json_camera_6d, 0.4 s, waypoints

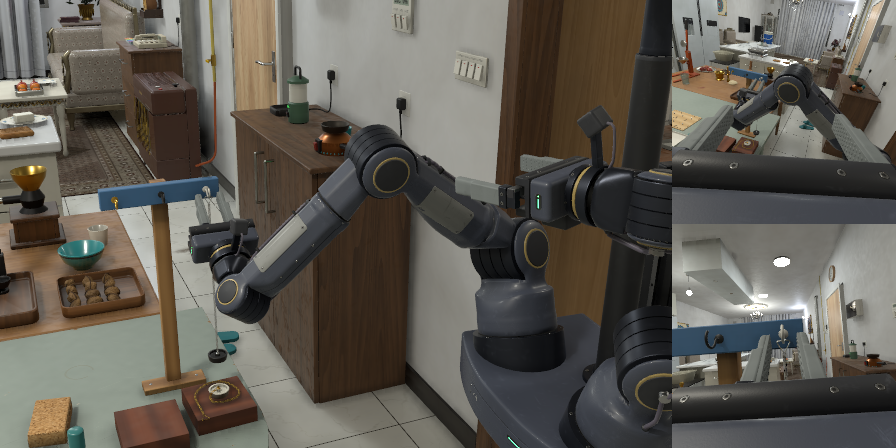R -224 -40 1401, -33 -72 61, 93 -13 35, 28. L 203 -62 984, -61 -21 76, 79 -27 56, 110. Camera 832, 0 -94 -35
{"right": {"position": [-0.224, -0.040, 1.401], "rotation": [0.175, -0.679, -0.712, 0.926, -0.132, 0.353], "gripper": 0.028}, "left": {"position": [0.203, -0.062, 0.984], "rotation": [-0.089, -0.941, -0.328, 0.786, -0.268, 0.556], "gripper": 0.110}}

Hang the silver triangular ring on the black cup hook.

{"right": {"position": [-0.224, -0.040, 1.401], "rotation": [0.176, -0.680, -0.712, 0.926, -0.131, 0.353], "gripper": 0.000}, "left": {"position": [0.203, -0.062, 0.984], "rotation": [-0.088, -0.941, -0.327, 0.787, -0.267, 0.557], "gripper": 0.110}}
